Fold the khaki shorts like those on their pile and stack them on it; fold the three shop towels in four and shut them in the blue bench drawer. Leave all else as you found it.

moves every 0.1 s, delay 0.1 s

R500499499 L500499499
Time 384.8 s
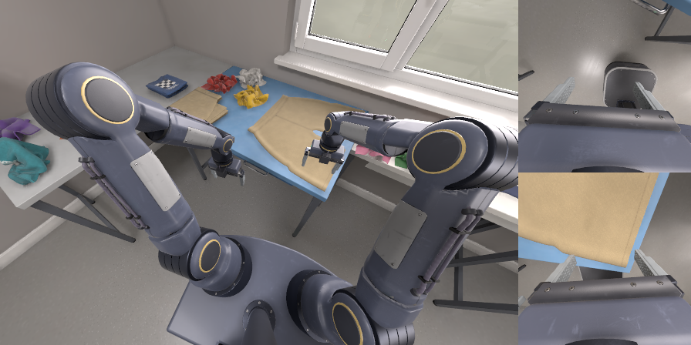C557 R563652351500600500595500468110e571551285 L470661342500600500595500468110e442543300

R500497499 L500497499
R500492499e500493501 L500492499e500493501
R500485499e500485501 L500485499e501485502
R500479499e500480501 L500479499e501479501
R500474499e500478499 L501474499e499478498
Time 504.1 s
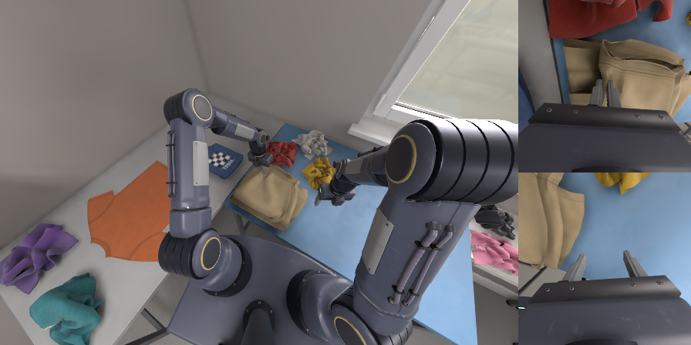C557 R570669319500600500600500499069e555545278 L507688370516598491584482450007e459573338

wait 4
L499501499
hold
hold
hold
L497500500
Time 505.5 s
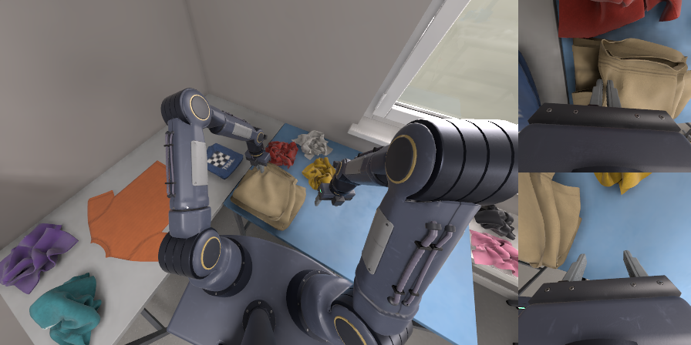C557 R570669319500600500600500499069e555545278 L504688372515598491585482450007e457573338

L492500502
L492499502
L492499502
L492499503
L491500503
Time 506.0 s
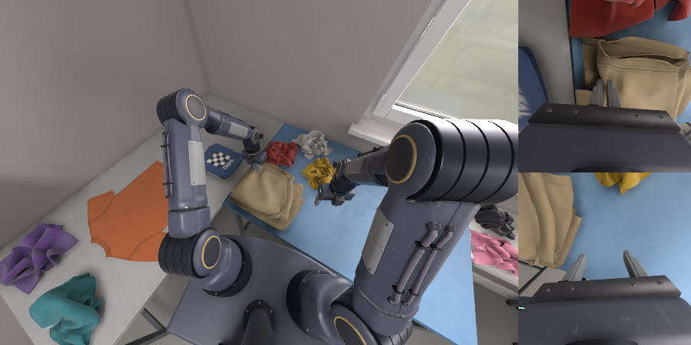C557 R570669319500600500600500499069e555545278 L499688374515598491585482450007e454574338

L492500502
L495499501
hold
hold
hold
R495499503500494500505 L500500499
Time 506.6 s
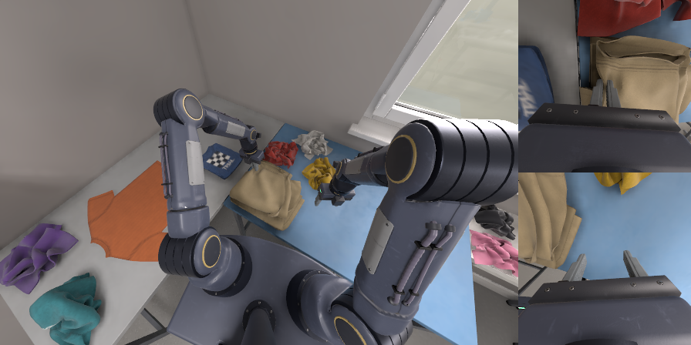C557 R570669319500600500600500499069e555545278 L497688374515598491585482450006e452574338

R490499507500488500508 L500501499500500501505
R487500509500486500500
R487500510500486500512 L500500499501500501500
R487500510500486500500 L500500499
R487499511500485500505 L500500499501500502509
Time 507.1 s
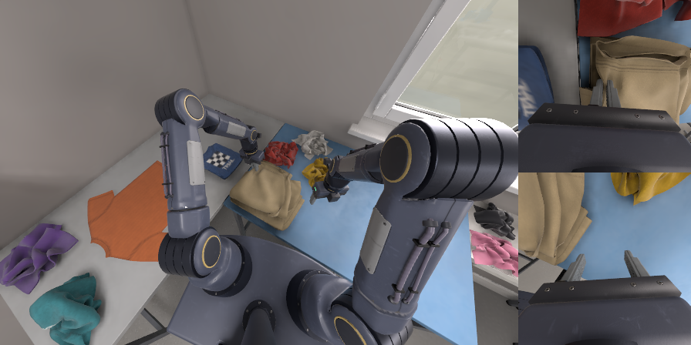C557 R564669323500600500598500520081e554547280 L497688374514599492585484450010e453574338

R485499511500485500500
R485499511500485500500e493505506 L501499499501500502505
R484500513500484500500e493506507 L500499499502500502500
R484501513501484500500e496506508 L499499500502500503505
R483501514501483500500e496506509 L497499501502500504500
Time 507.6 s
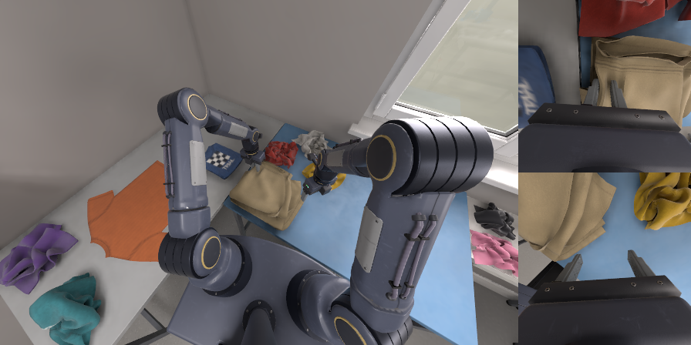C557 R556669330500600500588500547085e551549283 L497688375511599494585488449025e456572337

R483502515500482500500e496507510 L497498501503500505505
R482503515500482500500e496509511 L497498501504500505500
R482503514500483501500e497509511 L496498502503500505505
R482503514500483501500 L497497501502500504500
R483503514500483500500 L498497500502500503506
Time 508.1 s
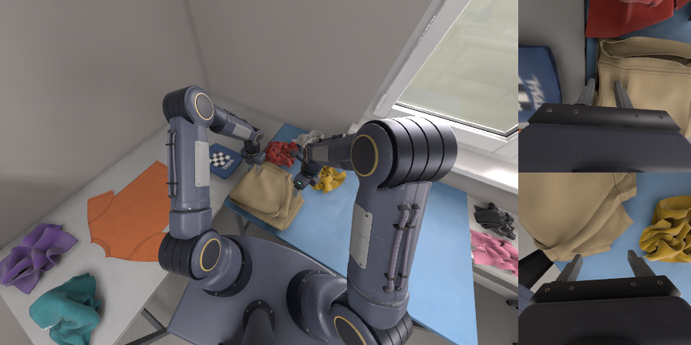C557 R546671338500600499568501573085e549553288 L495688376502600499586498449035e461570336

R483504514501482500500 L499494499
R482504514501482500500 L500489500500500501506
R483505514500483500500 L502483501e495495497
R483506515500483500500 L503478502500500500507
R484507514500483500500 L503475502
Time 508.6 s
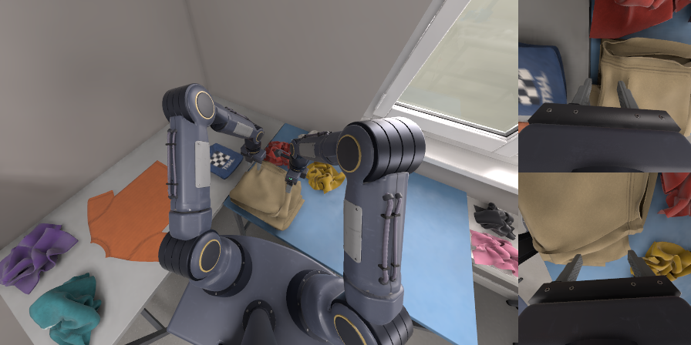C557 R537674347500600499540500592085e547559294 L495682376500600500586500449053e460567334

R485507511501484501500 L504474502500500500505
R489508508501486501500 L505475502
R491508507500488500500 L507475503
R494509504500490500500 L510478502
R496510502501492500500 L514480502
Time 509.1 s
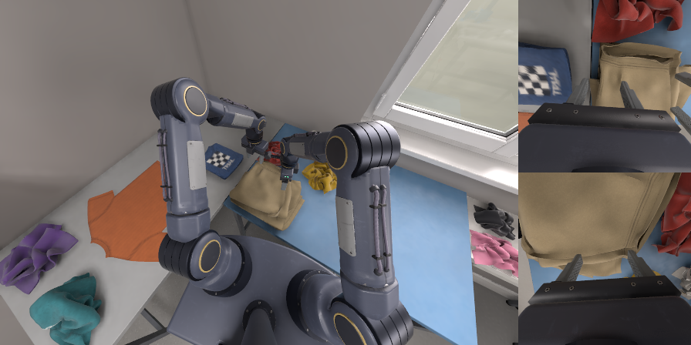C557 R530678352500600499515501599085e546565299 L498669378500600500586500449059e460562329

R498511500501494500500 L520481500
R499510500500496500500 L524483499
R500506500 L516490499
R500502499500499500500 L506496499
hold
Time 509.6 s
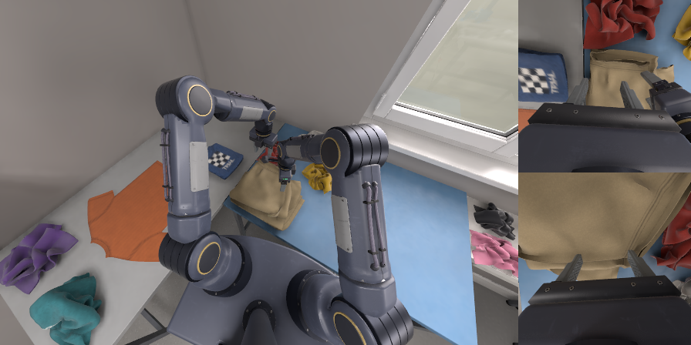C557 R529683353500600500507500600085e545568301 L506662379500600500586500449059e463561328

hold
hold
hold
L501499499
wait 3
R500505499
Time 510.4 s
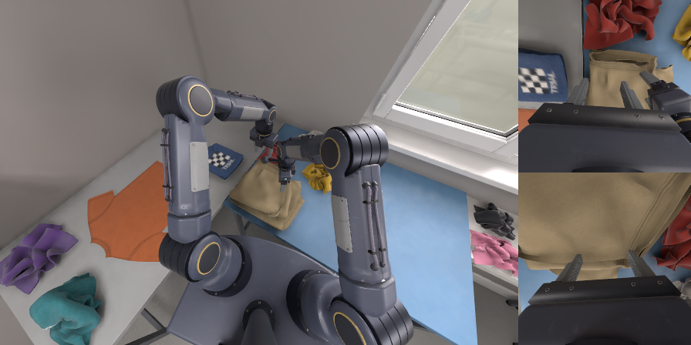C557 R529683353500600500506500600085e545568301 L507662379500600500586500449059e463561328

R500510499
R500512499
R500510499
R500507499
R500505500
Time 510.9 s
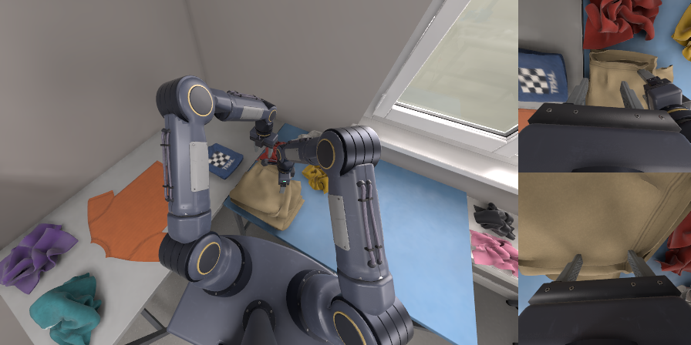C557 R529688353500600500506500600085e545571303 L507662379500600500586500449059e463561328

R501503499
R503501498
R505501496
R507501495
R509501494
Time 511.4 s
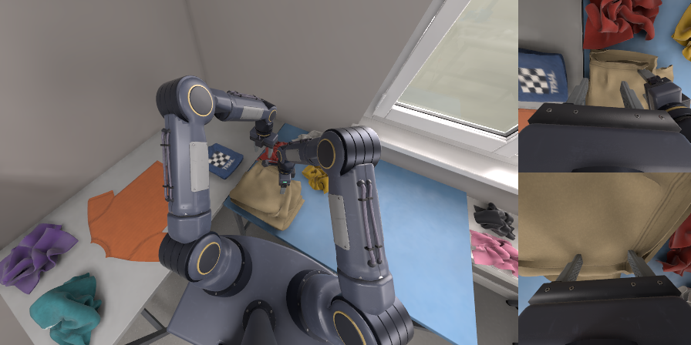C557 R530689352500600500506500600085e546571304 L507662379500600500586500449059e463561328

R510501494
R510501493
R511501493500500500500
R510501493
R509500493500500500495
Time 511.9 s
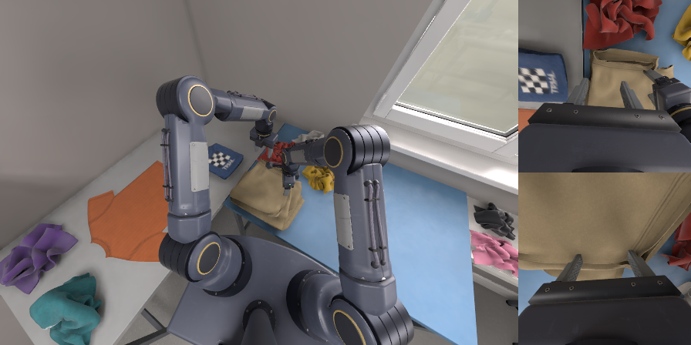C557 R534689350499600500506500600085e548569303 L507662379500600500586500449059e464561328

R508496493500503499500
R508491494500506499490
R506483494499510500500e498488490
R504475494500513500491
R502470493500516500500
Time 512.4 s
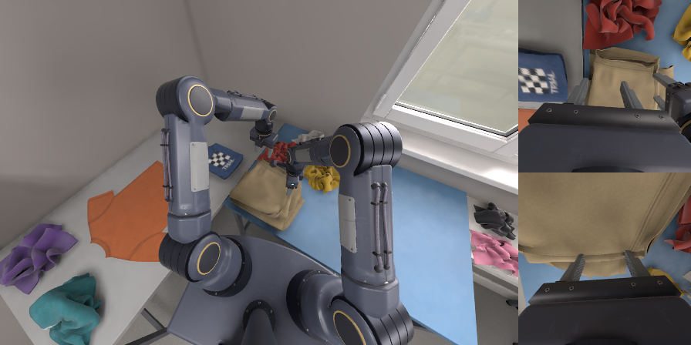C557 R537682347500600500520500598069e548563298 L506662379500600500586500449059e463561328

R503470493500517500500
R502482496500510500500
R500493498
hold
R500499499500500500500
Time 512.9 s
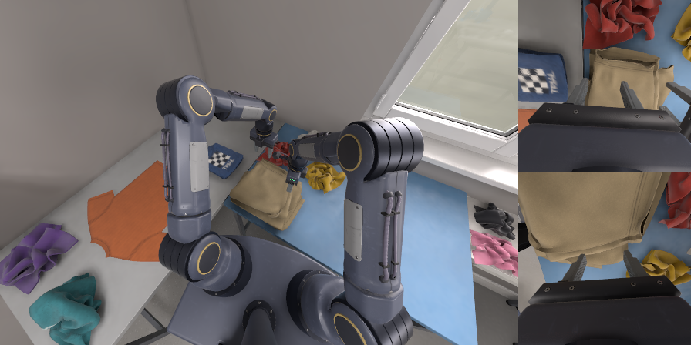C557 R538674346500600500535500594069e548558293 L507662379500600500586500449059e463561328

R502498497500501500500 L502498498500501500500
R511491485500505500500 L512497496501504499500
R521482472501509501500 L523496494503507498500
R526479465501511502500 L529497492503508498500
R527480465501511503500 L530497491503507499500
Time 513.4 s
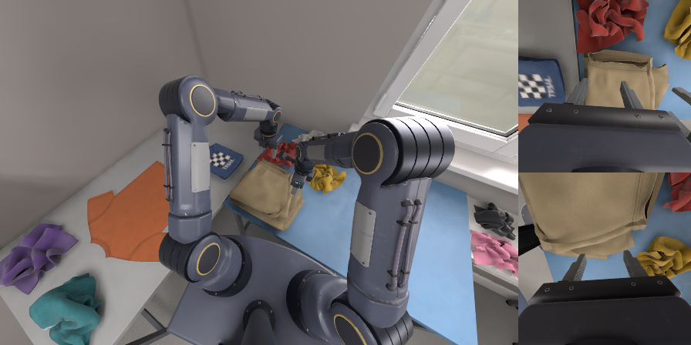C557 R545668336498600501545500589069e553550285 L514661377502600502582500442059e466561328

R528484468501512503500 L530498492502506499500
R528486470501512503500 L530499492502506498500
R529490473502512502500 L530499492502504498500
R531493475502512502500 L530499491503502498500
R533497477502512503500 L531500490503501498500
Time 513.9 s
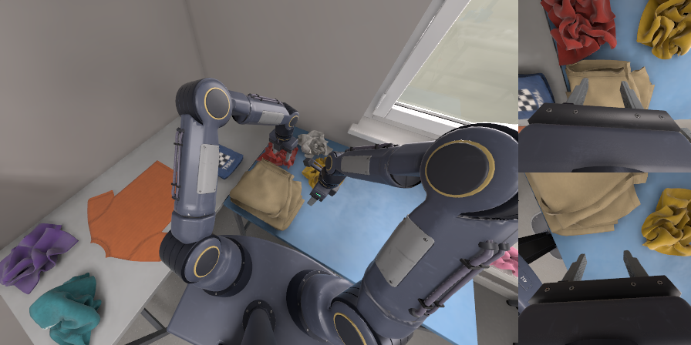C557 R560662321494600506564500577069e565542270 L531660373505600506576500435059e475561328

R534499478503513504500 L531501490502501498497
R534500479504513504500e520496481 L532503490502500498500
R534500480504513503500e519497481 L532503490502500498495
R534500480504514503500e522499479 L532505489502500498500
R534501481505514504500e523500478 L532506489502500498500
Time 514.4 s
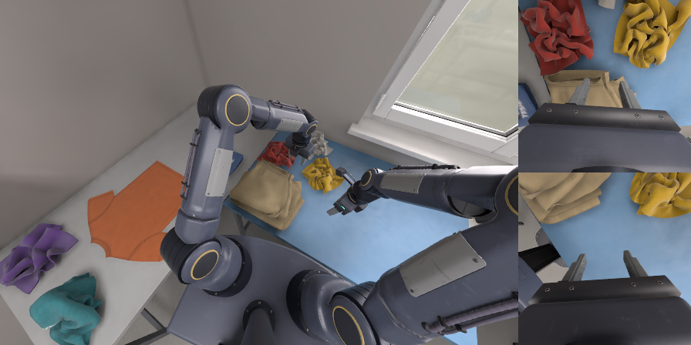C557 R577662312489599514579500561069e575540261 L546662369508599509576500435054e483563327

R535502482507514504500e522501479 L533508489502500498500
R535503482507514503500 L534509489502500498496
R535504483507514503500 L533509489
R534504485507514503500 L532509489501500499500
R521502491505509502500 L519506493501500499500
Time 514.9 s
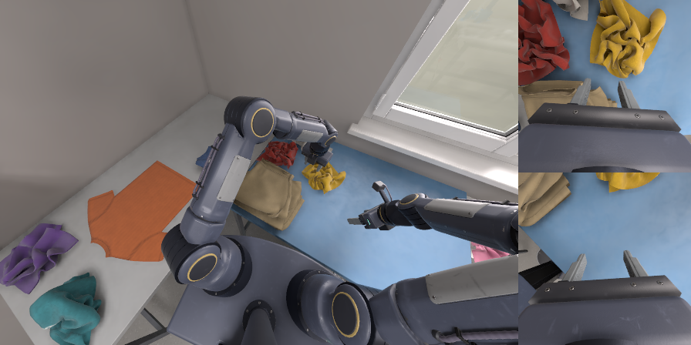C557 R598664302488594530593500536069e589541247 L566667363510599512576500435050e499570325

R506500496 L505502497
R499499499
hold
hold
hold
R498499500
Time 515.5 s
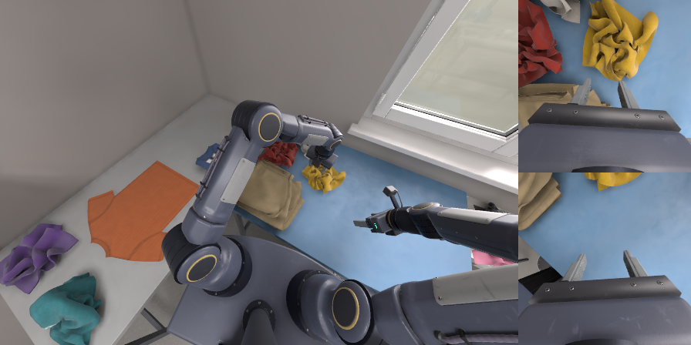C557 R600664301488594532594500533069e590541246 L567668362511599513576500435050e500571324

R497499500 L498498500
hold
hold
hold
L497508503495506498497
L496516507490512497494
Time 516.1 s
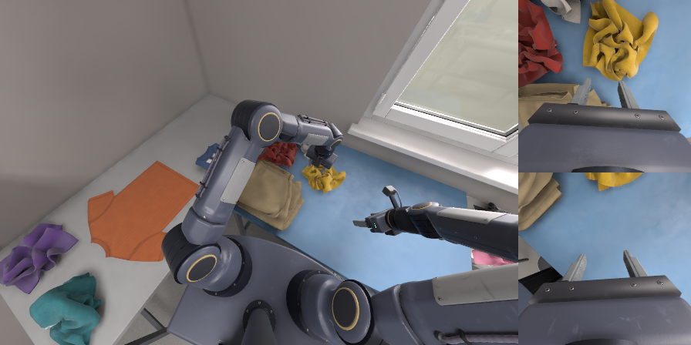C557 R599664301488594532594500533069e590541246 L567668362511599512575500434050e499572326

L495519510488513497500
L496517508489513498495
L497516506490512499500
L497517506490510499497
L497516505491508499500
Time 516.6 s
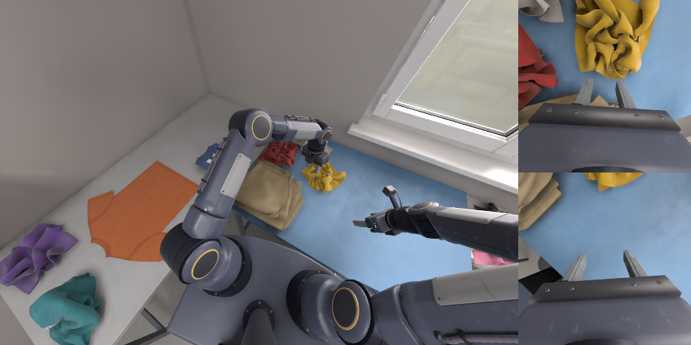C557 R599664301488594532594500533069e590541246 L566678367515598489558482420039e496589338

L498514503494507500497
L499513501496505500500
L499512501497502500500
L498512500
L499511500
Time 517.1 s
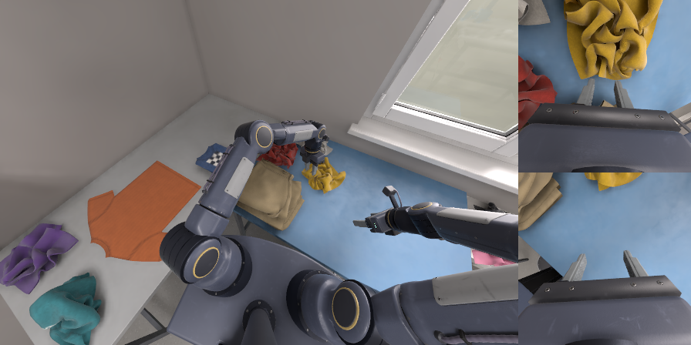C557 R599664301488594532594500533069e590541246 L565685368513597478551474418036e498599340

L499510499
L500509498
L500509497
L501508497
L501507496
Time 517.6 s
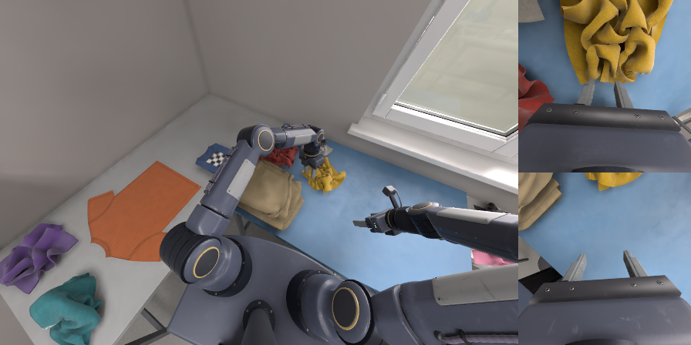C557 R599664301488594532594500533069e590541246 L566691368513597478551474418036e499602340

L501506495
L500503496500501500500
hold
hold
hold
